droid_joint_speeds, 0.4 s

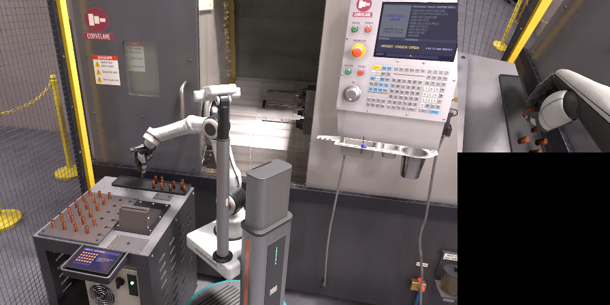R joints -16 7 107 -40 36 35, 668 135 965, 7 -3 -100, 99 -11 8, 5, tips 22 54 176, 34 79 178, 9 80 178, -14 58 82, -31 58 75. Torso joints 411. Base. Camera -1005 972 1863, 68 -61 -40, -66 -75 1

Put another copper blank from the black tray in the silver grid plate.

[-0.38, -0.02, 0.00, 0.02, 0.16, -0.05, 1.00, 0.000, 0.000, 0.000, 0.000, 0.000, 0.000, -0.001, -0.003, 0.000, -0.002, 0.004, -0.001, 0.000, 0.001, -0.003, 0.000, 0.000, 0.000, 0.000]
